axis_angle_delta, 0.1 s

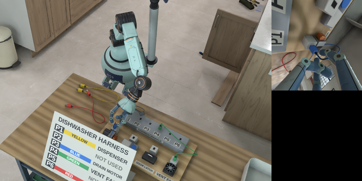R 543 307 99, 62 -23 -75, 75 -8 65, 26, tips 0 28 102, 15 8 147, -15 9 146. Base. Camera 1374 736 1333, -64 -26 -72, -46 88 9

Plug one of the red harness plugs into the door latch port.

position: -1.8 0.0 2.2; rotation: 0.32 -0.38 0.87 1.4; gripper: 2.6; thumb: 0.0 0.0 -0.1; index: 0.0 0.0 0.0; middle: 0.0 0.0 0.0
base: 0.0 0.0 0.0
